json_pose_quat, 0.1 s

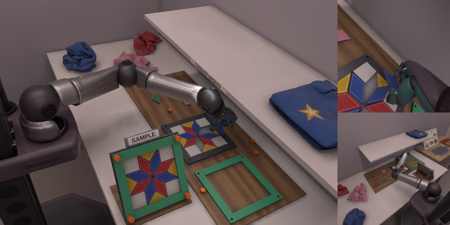R 680 -139 52, 1 2 -100, 98 22 1, 18, tips 17 24 107, 17 68 108, 6 45 65, -10 41 57, -22 41 52. Base. Camera 52 -810 851, 39 67 -64, 89 -45 7
{"arm": {"position": [0.680, -0.139, 0.052], "rotation": [0.001, -0.626, -0.780, -0.010], "gripper": 0.018, "thumb": [0.017, 0.024, 0.107], "index": [0.017, 0.068, 0.108], "middle": [0.006, 0.045, 0.065], "ring": [-0.010, 0.041, 0.057], "little": [-0.022, 0.041, 0.052]}, "base": [0.000, 0.000, 0.000]}

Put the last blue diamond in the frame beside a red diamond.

{"arm": {"position": [0.616, -0.154, 0.046], "rotation": [0.009, -0.678, -0.735, -0.009], "gripper": 0.003, "thumb": [0.017, 0.026, 0.106], "index": [0.018, 0.063, 0.106], "ring": [-0.010, 0.042, 0.057], "little": [-0.021, 0.041, 0.052]}}
